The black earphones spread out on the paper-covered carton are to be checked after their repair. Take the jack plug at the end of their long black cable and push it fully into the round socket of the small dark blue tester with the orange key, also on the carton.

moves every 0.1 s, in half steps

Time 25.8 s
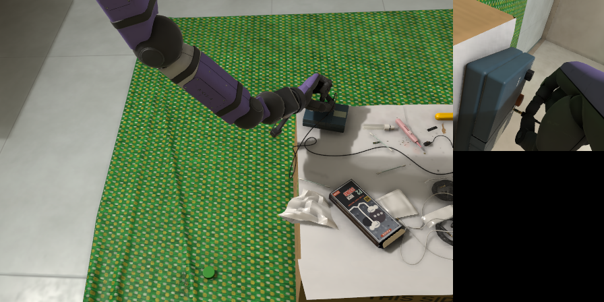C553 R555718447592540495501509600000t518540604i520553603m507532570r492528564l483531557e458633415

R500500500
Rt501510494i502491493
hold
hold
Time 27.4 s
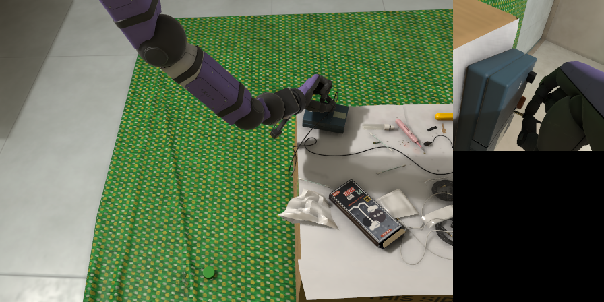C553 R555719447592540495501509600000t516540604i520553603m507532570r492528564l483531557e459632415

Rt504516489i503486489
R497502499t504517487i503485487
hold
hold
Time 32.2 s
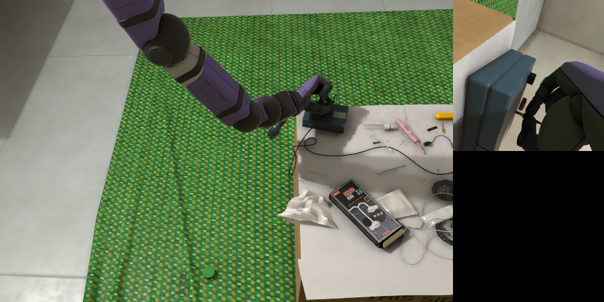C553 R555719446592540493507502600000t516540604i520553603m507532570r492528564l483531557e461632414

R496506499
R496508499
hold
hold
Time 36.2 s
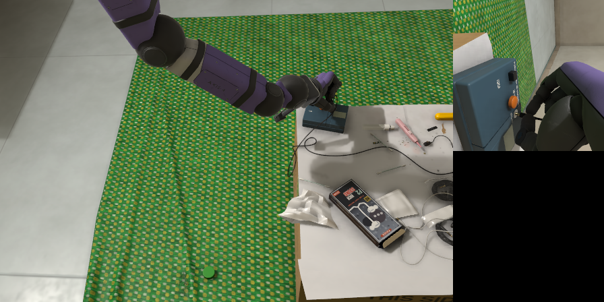C553 R555720446567574496502504600000t518540603i521554602m507532573r492528567l483530558e459633415

R497506499t501507496m500501498r500500497
R497508499t501509495i497494496r500500497
R497510499501500502500t501511493i497493495m500500499
R500506500t502511493i499492494
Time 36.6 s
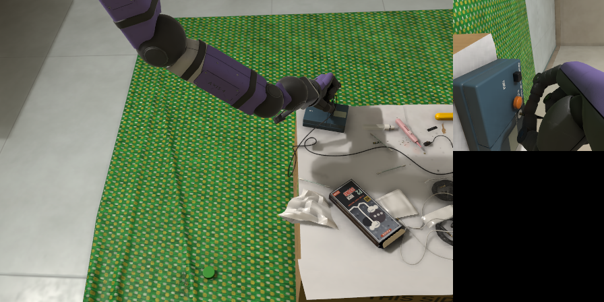C553 R554721446567574496502504600000t517542602i522551601m507533571r492528565l483531557e460632415

R500504500t502510494
R498504501t502506497i500495497m500500499
hold
R500502500
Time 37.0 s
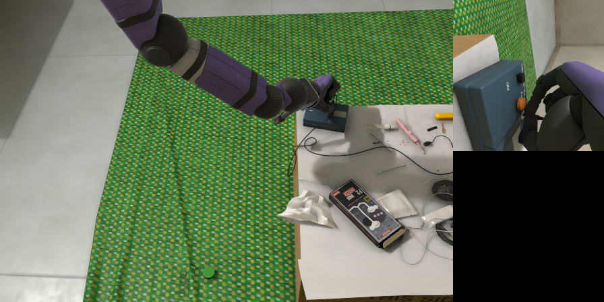C553 R554722446567574496502503600000t516543602i522551601m507532570r492528565l483531557e460632415

Rt503508495i500493495
Rt503511493i500491493
Rt503513492i501490492
Rt503514491i502488491
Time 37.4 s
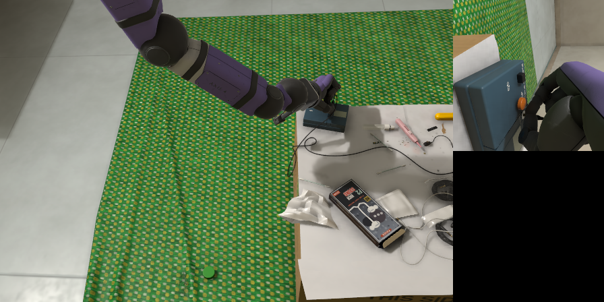C553 R554722446567574496502503600000t516543602i520551602m507532569r492528565l483531557e460632415

Rt504515490i503487490
R499498503t504511493i502491493m500500503r500501501l500500502
R499494504t503501499i500501498m500499507r500500504l500500505
R500492506t501493501i498509502m500503514r499502509l500500510
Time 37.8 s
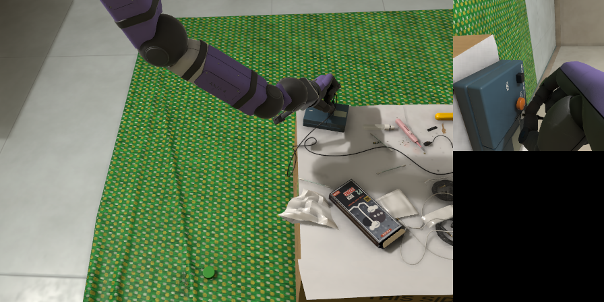C553 R554721446567574496502503600000t516543602i520552602m507532572r492529567l483531558e460632415

R502492506t501492501i498511503m500504514r499501507l499501508
R505496503t500493501
R508498499m500501503r500501503l500501502
R512500498m499501502r500501503l500501502
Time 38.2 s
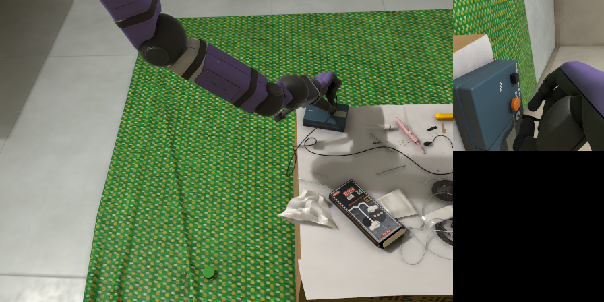C553 R555720447567574496502503600000t517535603i518562604m507536586r491530574l482532566e460632415

R510500499r500501503l500501502
R508500499r500501502l500501504
hold
hold
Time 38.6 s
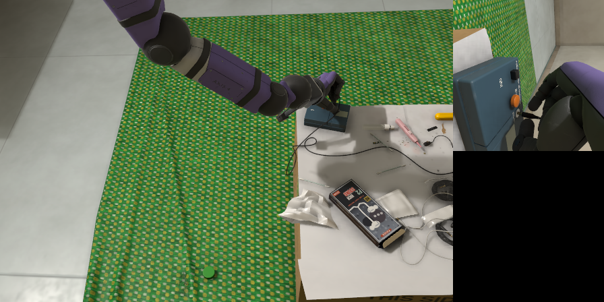C553 R556720446567574496502503600000t517534604i518562604m506536586r491531578l482533569e462632415

Rt500502501i500498500
Rt501504500i501495499
hold
Rt500503500i500495499
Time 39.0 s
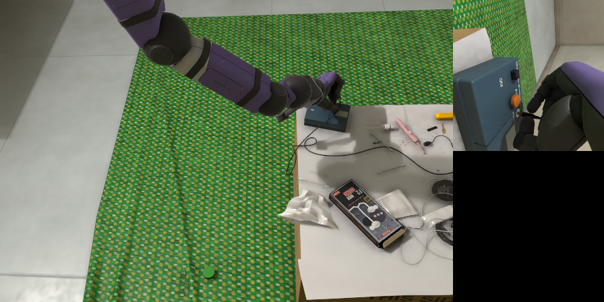C553 R556720446567574496502503600000t518538604i519558604m506536587r491532578l482533570e462632415

Ri501496499
Rt500502500i501496499
R500500500i500500499
Rt501503497i501496497m500500499r500499499l501500500
Rt501508494i501491494m501498496r500499496l501499497
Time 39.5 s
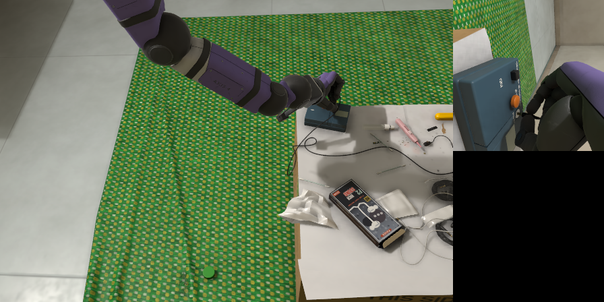C553 R556720446567574496502503600000t518539604i520556603m506536587r491532578l482533570e462632415

Rt501511492i502488492l501499496
Rt501510494i500490494m500498496r500499496l501499496
Rt501507496i498495497m500498496r500499496l502500496
Ri500493496m500498496r500499496l502500496
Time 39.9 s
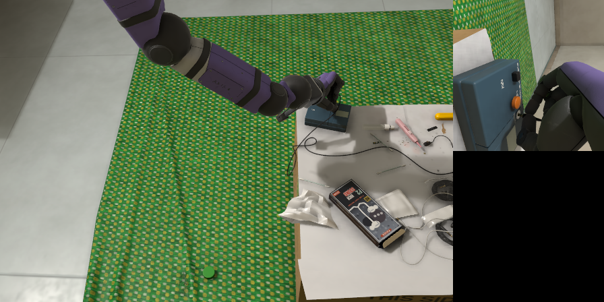C553 R556720446567574496502503600000t517540603i521553602m506534582r492530574l483531565e462632415

Rm500499496r500499496l501500496
Rm500499496r500499496l500499496
Rm500499496r500499496l500499496
Rt502508495m500499496r500499496l500500497
Rm500499496r500499496l500500498
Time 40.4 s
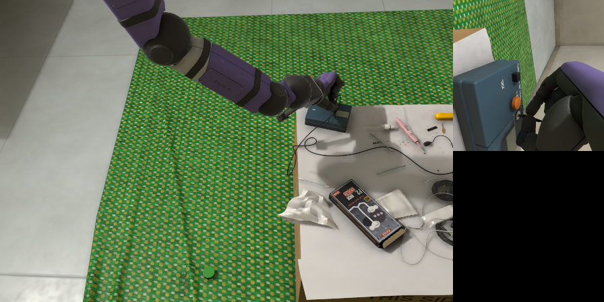C553 R556720446567574496502503600000t517540604i520553603m507532575r492528568l483531558e462632415

Rt501507496i501494496r500500497
Rt501503498i500499498m500501503r500501502l501500503
Rt501496501i499507501m500503510r500501506l500501509
Rt500493500i498510502m500503509
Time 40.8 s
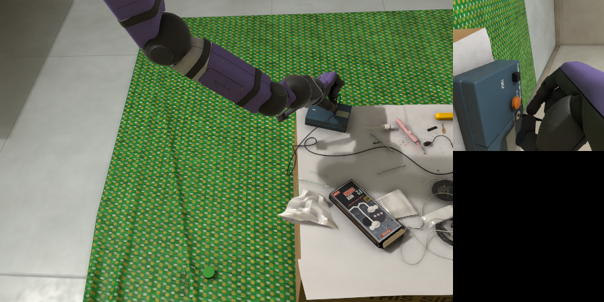C553 R556720446567574496502503600000t518539604i519557603m507533580r492529571l483531562e462632415

Rt500491502i498510503
Rm500501503r500501503l499500502
Rt500498500i500502500m500501503r499501503l499500502
Rm500501503r499501503l500500502
R500500500500502494500m499501503r499501503l500501505
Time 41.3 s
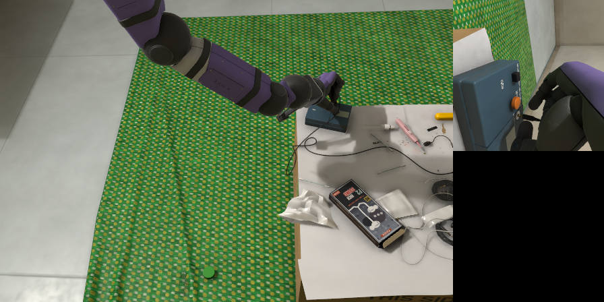C553 R556720446567574496502503600003t517532604i518564605m507535585r491530576l482531567e462632415

R503500501500506481500r500501502l500501502
R503500501500508468500m500501501l500501502
R505500503500510460500l500501502
R506500500501508464500
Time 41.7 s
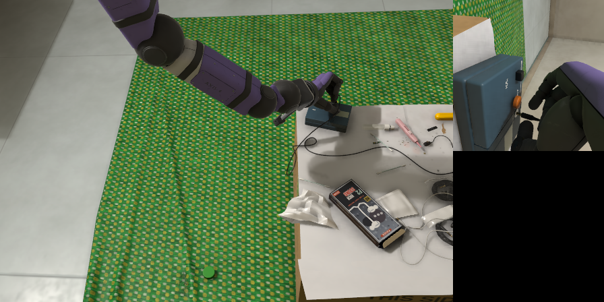C553 R557720446579561492508503600003t517532604i518564604m506536587r491531578l482532569e458633416

R506498500501504479500
R504498499499502492500
hold
hold
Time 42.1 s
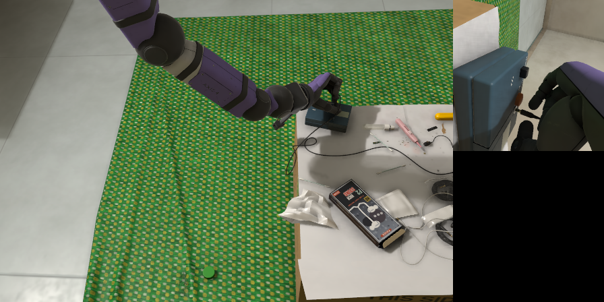C553 R558719446584553490510502599003t517532604i518564604m507536587r491531578l482533570e458633416

hold
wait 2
R500500500
hold
Rt500502500i500498500
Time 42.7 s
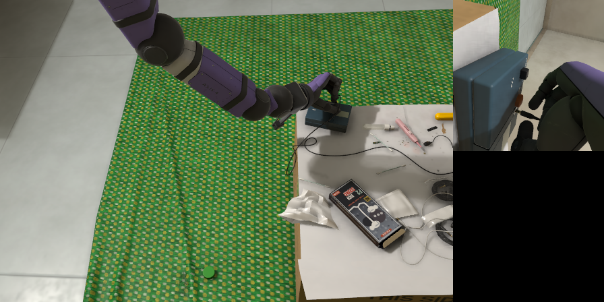C553 R558719446584553490510502599003t517532604i518564604m507536587r491531578l482533570e458633416

Rt500505500i500496500
Ri500496500
R501500497i500495499
Ri501495499
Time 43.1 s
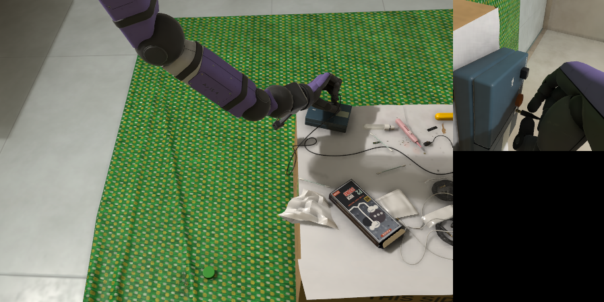C553 R558719446584553490510502599000t517537604i519559604m507536587r491531578l482533570e458633416

Rt500501500i501495499
Rt500502500i501495499
Rt500503500i500500499
R500500500t500501499i500498498
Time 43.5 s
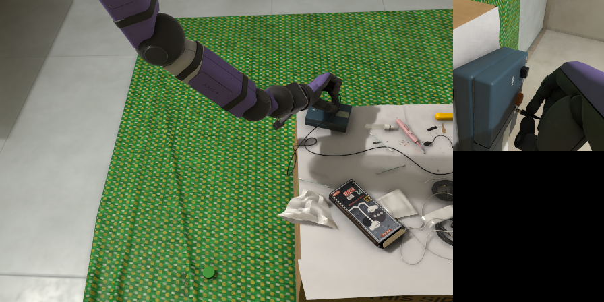C553 R559719446584553490510502599000t517538604i519556604m507536587r491531578l482533570e458633416

Rt501507495i501492494m500499497r500499497l501499498
Rt502513491i503486491m500498496r500499496l501499496
Rt503516489i504484488m500498496r500499496l502499496
R500500500m500498496r500499496l502499496
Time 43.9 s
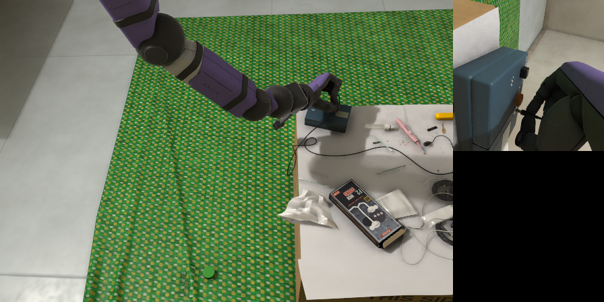C553 R558719446584553490510502599000t518539603i520553601m507534583r491530575l483531566e458633416

Rt502516489m500498496r500499496l501500496
R500502500t502517489i503486490m500499496r500499496l501499496
R497504499m500499496r500499496l501499496
R497504499m500499496r500499496l501500496
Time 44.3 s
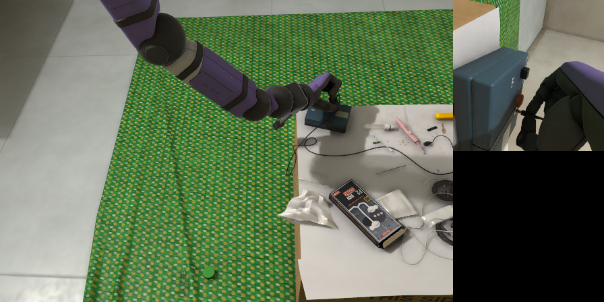C553 R558720446584553490510502599000t517540604i520553602m507533578r492529571l484530561e459633416

R497506499i503486489m500499496r500499496l500500497
R497508499m500499496r500499496
R497510499m500499496r500500496l500500498
hold
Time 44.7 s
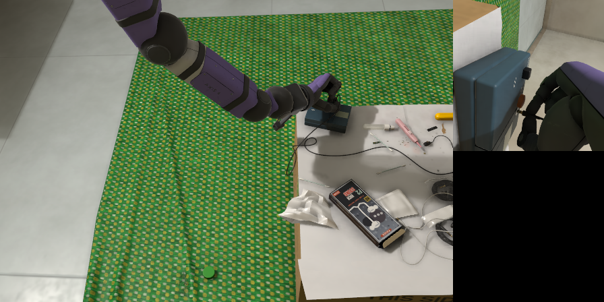C553 R559720446584553490510502599000t516540603i520552601m507532573r492528567l483530557e460632416

Rm500500497r500500497
hold
Rm500501498r500500497
hold
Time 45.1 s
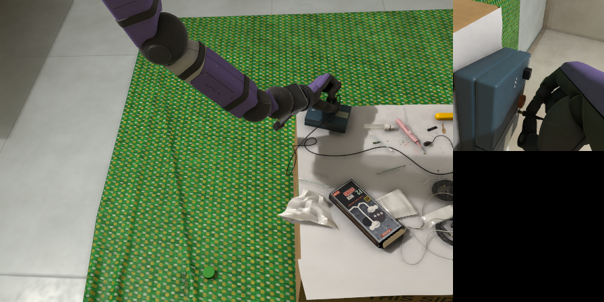C553 R559720446584553490510502599000t515540603i520552601m507532570r492528565l483531556e460632416

hold
hold
hold
R497508497
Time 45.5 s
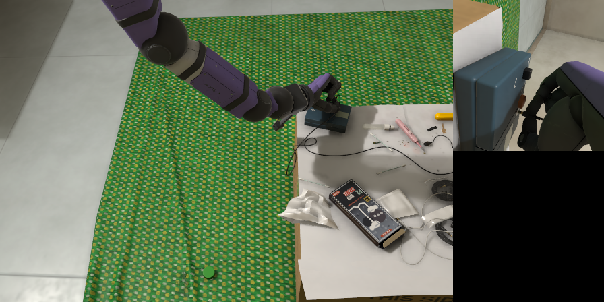C553 R559720446584553490510502599000t515540604i520552600m507532570r492528565l483531556e460632416

R496508495
hold
R494508496
R496508495
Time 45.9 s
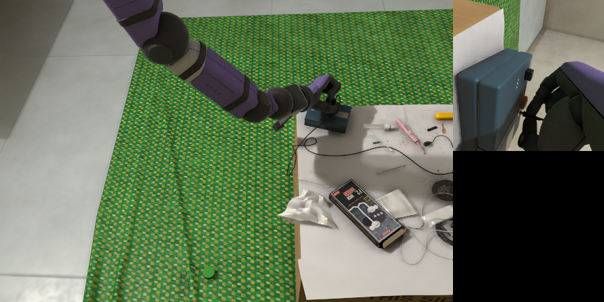C553 R558721446584553491510502599000t515539604i521551599m507532570r492528565l483531556e460632416

Ri502488493
hold
hold
R496508495t505518487
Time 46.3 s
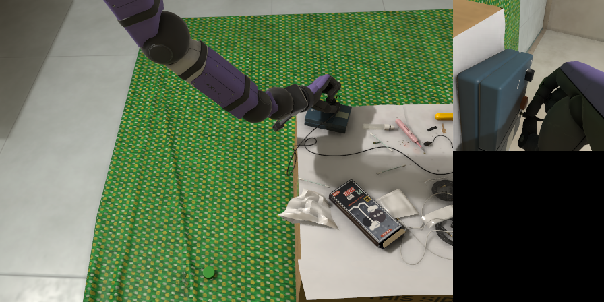C553 R558721446584553491510501599000t514539605i521550599m507532570r492528565l483531556e461632416

R496510493
R496510493
R494512494
R494512494
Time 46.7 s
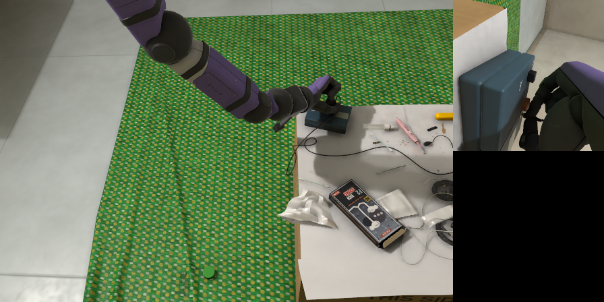C553 R558722446584553490510501599000t513539605i521549598m507532570r492528565l483531556e462632416

R494512494
hold
Rt506516489i501495499
Rt506514490i500497501
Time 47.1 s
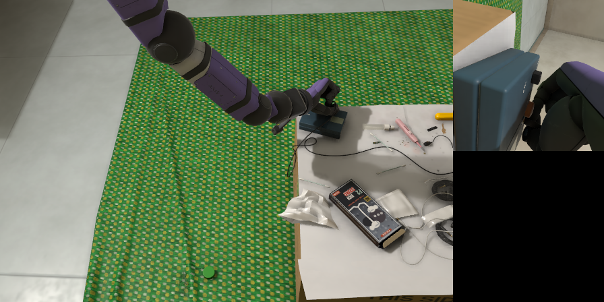C553 R558723445584553490510502599000t514548601i523540591m507532570r492528565l483531556e464631415

Rt506512492i500498503
Rt505506496i499502505m500500499r500500498l500501500
Rt505503498i499504506
Rt505504497
Rl500500501
R498496501r500501499
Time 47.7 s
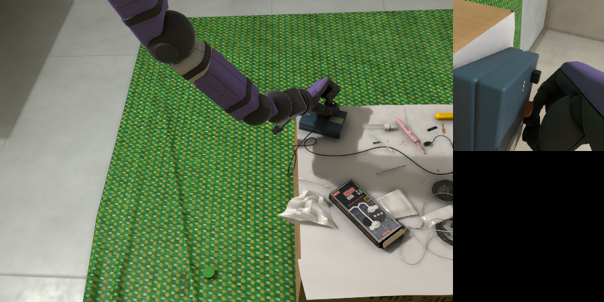C553 R558723445584553490510502599000t514547603i523540593m507532569r492528564l483531556e464631415

R498486501t503497501i497511509m500500501l501500502
R498484501t503496501i497512509m500500503r500501501l500500502
R498490501t504492502i497515510m500500506r500500504l501499505
Rt504489500i497515509m500501511r499501509l500499508
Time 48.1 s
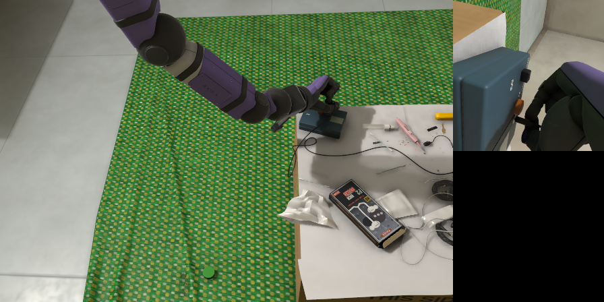C553 R557721445584553490510502599000t513544605i522544595m507532572r492529566l483531558e459633416

Rt504489500i496519510m499504514r499501507l500500508
Rt503493499l499501506
Rt501496500i499508502m499504508r500501503l500501504
Rt500498499r500501503
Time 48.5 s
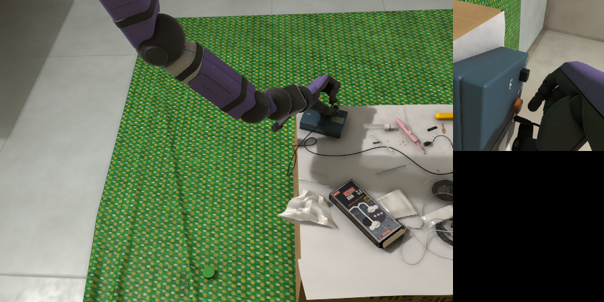C553 R558720445584553490510502599001t517533605i518562605m506535584r491530574l482531566e459633416

Ri500501500m500503506r500501503l500501502
R499500496499500498500t500500499r500501503l500501502
R496500489499498496500m500502506l500501502
R493500483500496494500l500501503
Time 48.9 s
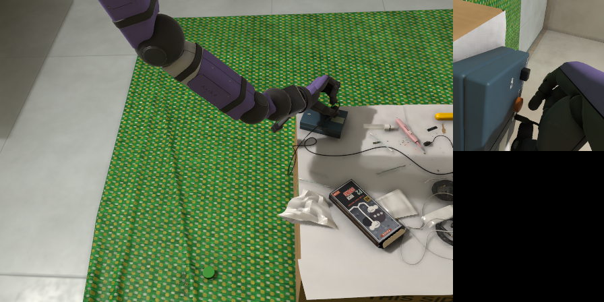C553 R557720445585552491510502600003t517532604i518564605m506536586r492531578l482532568e458633416

R494502481499496492500m500502505
R490502482498496492500
R485504486498496492500
R480506492498496494500m500500501
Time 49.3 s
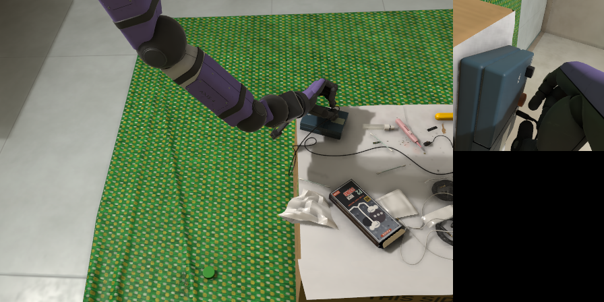C553 R556720442588547493507503600004t517532604i518564605m506539591r492532578l482533570e459632414

R480506496499498496500
R480506498
Rm500499499
Rm500498498
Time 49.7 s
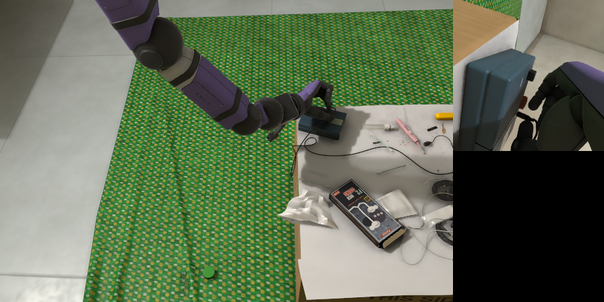C553 R554720442589546493506503600004t517532604i518564605m506539591r492532578l482533570e457633414

hold
Rm500498497
Rm501498496
Rm501497496
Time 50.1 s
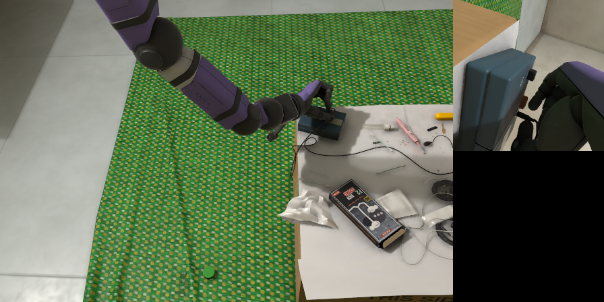C553 R554720442589546493506503600004t517532604i518563605m506538589r492532578l482533570e457633414

Rm501497496
Rm500497496
hold
hold
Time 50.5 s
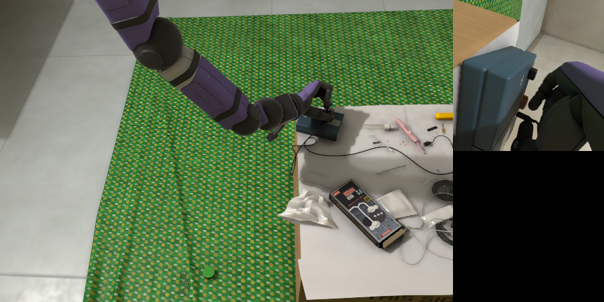C553 R553720442589546493506503600002t517532604i518563605m506536586r492532578l482533570e457633414

hold
hold
R497498499
R501496497m501500500
R500494494
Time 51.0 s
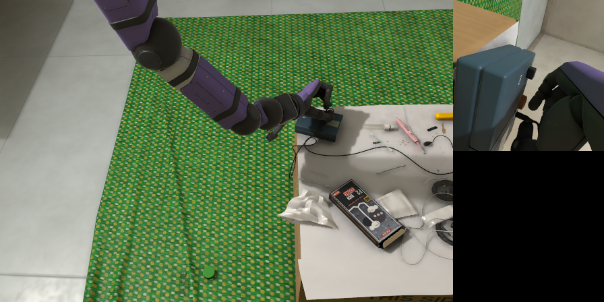C553 R553720442589546493506503600002t517532604i518563605m506535585r492532578l482533570e457633414

R501492491m500500501
R501494491m499500501
Rm499501501
hold
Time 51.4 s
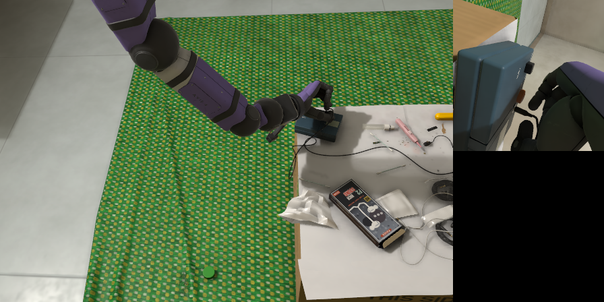C553 R553719440589546493506503600002t517532604i518563605m506535586r492532578l482533570e456633413

hold
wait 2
R497500497
R492502494
R488504495
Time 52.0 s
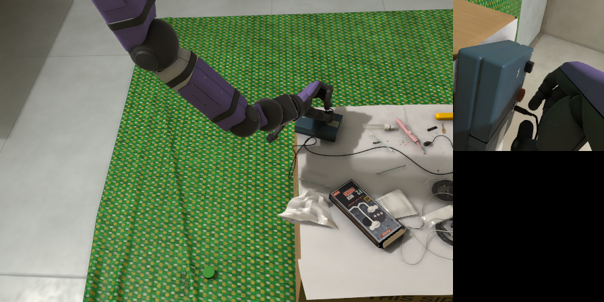C553 R553719440589546493506503600003t517532604i518563605m506536586r492532578l482533570e455633413

R487506498
R489508499
R493510498
R497506499
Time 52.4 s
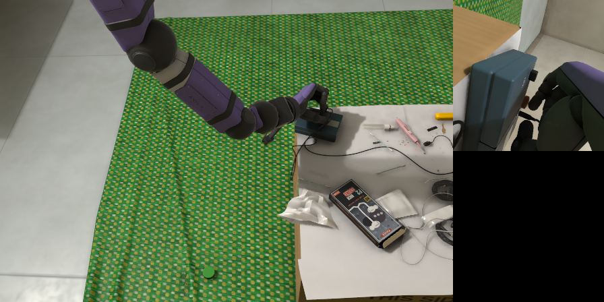C553 R550720440589546493506503600003t517532604i518563605m506536586r492532578l482533570e455633413

hold
hold
hold
hold
